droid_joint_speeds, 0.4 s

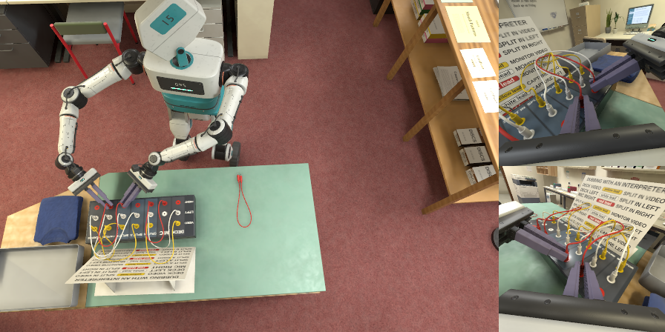R joints 76 51 -79 65 -46 47 -65, 679 -238 84, 50 71 -49, 82 -58 0, 10. L joints 97 -1 -115 73 -146 32 86, 659 -172 82, 72 -51 -47, -58 -82 0, 10. Torso joints 355. Base. Camera 962 401 1507, -37 -3 -93, -15 99 2

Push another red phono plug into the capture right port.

[-0.01, 0.00, 0.00, 0.00, 0.01, 0.00, -0.01, 0.79, 0.00, 0.00, 0.00, 0.00, 0.00, -0.01, 0.00, 0.79, 0.001, 0.000, 0.000, 0.000]
